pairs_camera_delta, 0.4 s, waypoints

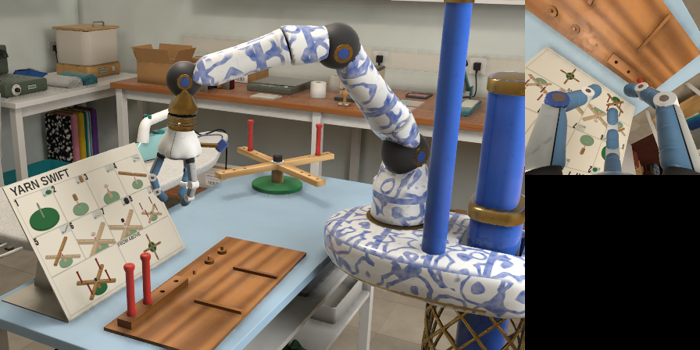R -184 44 1388, -10 95 29, -30 25 -92, 38, tips 0 -27 147, 24 13 147, -23 14 146. Base. Camera 1465, 2 -95 -30

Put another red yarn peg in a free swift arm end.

position x=-51 y=+75 z=-93 rotation rx=+0.2 ry=-12.4 rz=-4.2 grip=+1 thumb thumb_x=+0 thumb_y=+0 thumb_z=-1 index index_x=+0 index_y=+0 index_z=+0 middle middle_x=+0 middle_y=+0 middle_z=+0 | base forward=+0 left=+0 turn_left=+0.0
